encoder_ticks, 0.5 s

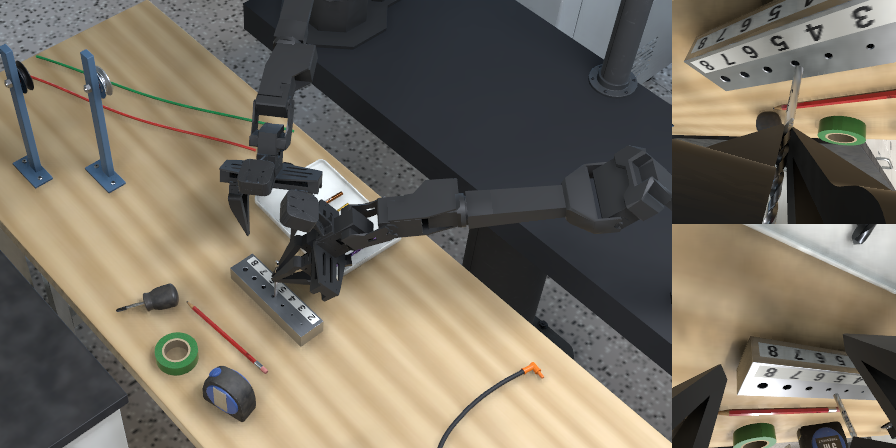R joints 38 38 67 4 49 0, 537 -84 58, 32 32 -89, -60 80 7, 66. L joints 41 47 52 2 33 -1, 592 3 83, 55 -50 -67, 67 75 -1, 3. Camera 1212 763 1383, -44 -46 -77, -75 66 3
2479,2475,2805,2097,2606,2046,66,2515,2588,2638,2066,2422,2031,3

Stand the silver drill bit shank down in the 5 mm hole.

2479,2475,2804,2097,2606,2046,66,2514,2604,2623,2086,2420,2007,0
